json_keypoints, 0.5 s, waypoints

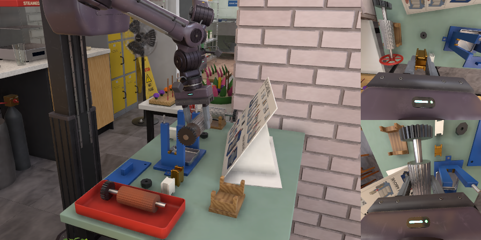R 517 -77 189, 18 2 -98, -98 -8 -18, 49. L 359 244 221, 0 0 -100, 9 -100 0, 26. Base. Camera 908 -932 552, -44 83 -35, 88 47 0
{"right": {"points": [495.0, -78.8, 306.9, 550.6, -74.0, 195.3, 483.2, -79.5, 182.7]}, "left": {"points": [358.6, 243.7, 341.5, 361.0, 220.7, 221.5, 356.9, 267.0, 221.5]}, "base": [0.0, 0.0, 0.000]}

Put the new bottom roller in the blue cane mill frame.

{"right": {"points": [421.7, -8.7, 332.0, 453.1, -5.9, 212.5, 394.3, -11.1, 211.5]}, "left": {"points": [357.9, 243.8, 342.7, 359.2, 234.2, 222.7, 357.5, 254.1, 222.8]}, "base": [0.0, -0.2, 0.000]}
